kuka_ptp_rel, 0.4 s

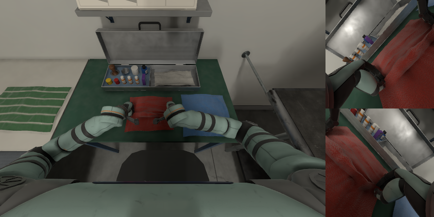R joints 41 26 -62 122 49 -125 120, 386 -34 11, 0 0 -100, 100 0 0, 4, tips 14 37 100, 17 52 103, 3 55 104. L joints 21 43 -41 134 43 -107 94, 384 167 11, 1 0 -100, -100 0 -1, 4, tips 14 -37 99, 17 -50 102, 3 -57 104. Torso joints 236. Base. Head 0 54. Camera 132 1 542, 47 0 -88, 0 -100 0

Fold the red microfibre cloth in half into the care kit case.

R: PTP_REL {A1 0.02, A2 0.00, A3 0.00, A4 -0.06, A5 0.00, A6 0.06, A7 -0.03}
R: GRIP(6.5)
R: SET_thumb({thumb_x -1.7, thumb_y -11.2, thumb_z 5.2})
R: SET_index({index_x 0.2, index_y 5.9, index_z 2.5})
R: SET_middle({middle_x 0.0, middle_y 1.2, middle_z 0.9})
L: PTP_REL {A1 0.02, A2 0.01, A3 0.00, A4 -0.05, A5 0.01, A6 0.06, A7 -0.03}
L: GRIP(8.6)
L: SET_thumb({thumb_x -1.3, thumb_y 10.7, thumb_z 4.5})
L: SET_index({index_x 0.1, index_y -5.7, index_z 2.4})
L: SET_middle({middle_x 0.0, middle_y -0.2, middle_z 0.9})
